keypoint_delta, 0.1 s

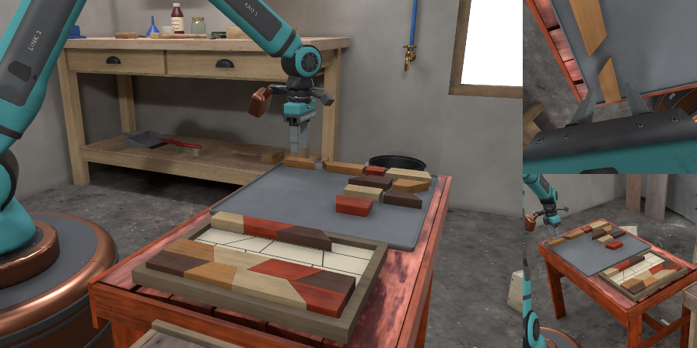R 101 303 1198, 0 100 0, -46 -1 -89, 51. Camera 926, 0 30 95, 100 1 0

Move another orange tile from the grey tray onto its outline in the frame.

R501510503498500503501501501
